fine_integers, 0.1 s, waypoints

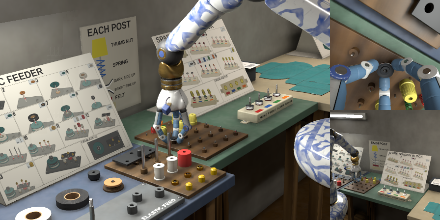R 578 40 28, -1 0 -100, 97 -25 -1, 22, tips 0 -20 146, 18 10 147, -16 8 146. Base. Camera -34 1266 582, 44 -84 -32, -89 -45 -4
57833,3981,2831,-24807,-19221,70,2246,0,-1996,14638,1769,1004,14679,-1550,788,14639,0,0,0

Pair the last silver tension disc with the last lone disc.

57790,3900,5289,-24774,-19203,19,771,0,-1629,14482,1218,713,14432,-977,648,14431,-16,-17,0
